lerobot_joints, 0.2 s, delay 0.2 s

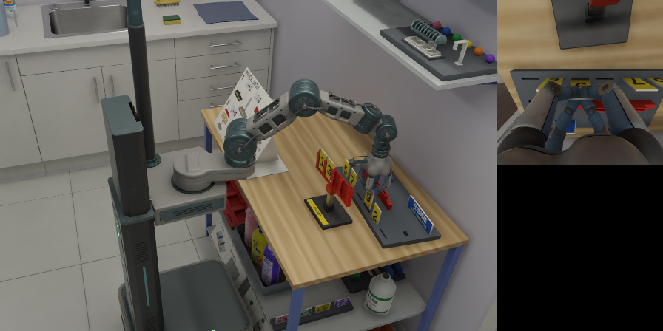R joints 14 13 40 76 0 64 -63, 644 -250 929, 1 0 -100, 80 60 1, 5, tips 0 -11 157, 12 0 156, 0 12 156, -13 0 157. Torso joints 592. Base. Camera -338 -1370 2093, 32 73 -61, 93 -38 4
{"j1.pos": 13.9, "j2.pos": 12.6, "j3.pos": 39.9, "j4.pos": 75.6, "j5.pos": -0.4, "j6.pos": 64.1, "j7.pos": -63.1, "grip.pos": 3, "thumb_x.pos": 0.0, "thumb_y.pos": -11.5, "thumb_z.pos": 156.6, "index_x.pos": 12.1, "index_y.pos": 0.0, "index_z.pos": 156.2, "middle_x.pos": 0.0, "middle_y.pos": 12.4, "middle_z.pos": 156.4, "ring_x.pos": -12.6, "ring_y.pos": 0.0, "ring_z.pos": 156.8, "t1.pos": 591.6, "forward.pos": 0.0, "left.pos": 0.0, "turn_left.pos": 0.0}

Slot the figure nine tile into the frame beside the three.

{"j1.pos": 12.1, "j2.pos": 15.3, "j3.pos": 24.6, "j4.pos": 89.3, "j5.pos": -0.8, "j6.pos": 56.1, "j7.pos": -65.4, "grip.pos": 0, "thumb_x.pos": 0.0, "thumb_y.pos": 2.6, "thumb_z.pos": 148.5, "index_x.pos": -6.9, "index_y.pos": 0.0, "index_z.pos": 144.3, "middle_x.pos": 0.0, "middle_y.pos": -8.4, "middle_z.pos": 143.2, "ring_x.pos": 9.2, "ring_y.pos": 0.0, "ring_z.pos": 143.4, "t1.pos": 591.7, "forward.pos": 0.0, "left.pos": 0.0, "turn_left.pos": 0.0}
